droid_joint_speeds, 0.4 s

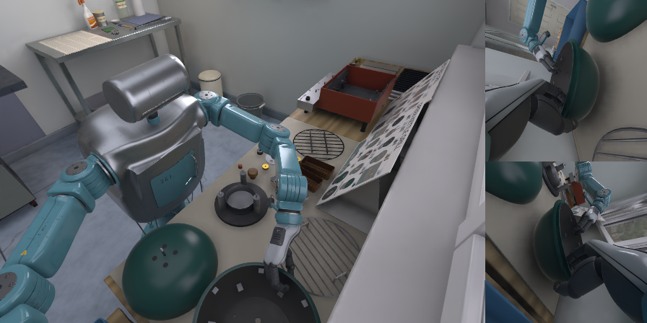R joints 112 54 -90 61 136 -65 -101, 697 -335 871, 48 13 -87, 0 99 15, 25, tips 16 27 124, 24 67 125, 6 67 125. L joints 100 8 -68 67 80 -52 -45, 696 -80 871, 48 -14 -87, 0 99 -16, 21, tips 15 -30 125, 24 -67 125, 6 -65 126. Torso joints 115. Base. Camera 785 -312 1492, -48 55 -68, 78 62 -5

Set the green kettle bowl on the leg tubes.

[0.00, 0.00, 0.00, 0.00, 0.00, 0.00, 0.00, 0.86, -0.002, 0.012, 0.000, 0.000, -0.012, 0.000, 0.000, -0.012, 0.000, 0.00, 0.00, 0.00, 0.00, 0.00, 0.00, 0.00, 0.94, 0.000, -0.015, 0.000, 0.000, 0.016, 0.000, 0.000, 0.019, 0.000, 0.000, 0.000, 0.000, 0.000]
